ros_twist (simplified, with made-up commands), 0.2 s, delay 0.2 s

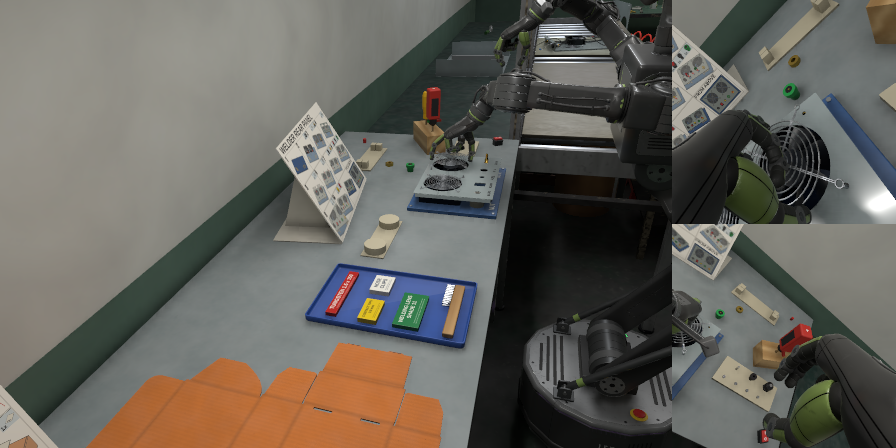R 394 -273 332, 1 -2 -100, 100 -1 1, 36, tips 15 21 124, 23 72 126, 6 72 125, -10 40 66, -22 39 59. L 526 -82 75, -3 5 -100, -100 1 3, 57, tips 15 -5 124, 19 -31 88, 4 -123 121, -9 -33 68, -19 -34 62. Base. Camera 315 1497 690, 33 -82 -47, -94 -34 -7

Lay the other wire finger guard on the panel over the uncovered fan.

right_twist: {linear: {x: 0.000, y: -0.002, z: 0.000}, angular: {x: 0.00, y: 0.00, z: 0.00}}
right_gripper: {position: 0.037}
right_thumb: {thumb_x: 0.000, thumb_y: 0.000, thumb_z: 0.000}
right_index: {index_x: 0.000, index_y: 0.000, index_z: 0.000}
right_middle: {middle_x: 0.000, middle_y: 0.000, middle_z: 0.000}
right_ring: {ring_x: 0.000, ring_y: 0.000, ring_z: 0.000}
right_little: {little_x: 0.000, little_y: 0.000, little_z: 0.000}
left_twist: {linear: {x: 0.000, y: 0.000, z: 0.000}, angular: {x: 0.00, y: 0.00, z: 0.00}}
left_gripper: {position: 0.055}
left_thumb: {thumb_x: 0.000, thumb_y: 0.000, thumb_z: 0.000}
left_index: {index_x: 0.000, index_y: 0.000, index_z: 0.000}
left_middle: {middle_x: 0.000, middle_y: 0.000, middle_z: 0.000}
left_ring: {ring_x: 0.000, ring_y: 0.000, ring_z: 0.000}
left_little: {little_x: 0.000, little_y: 0.000, little_z: 0.000}
cmd_vel: {linear: {x: 0.000, y: 0.000}, angular: {z: 0.00}}
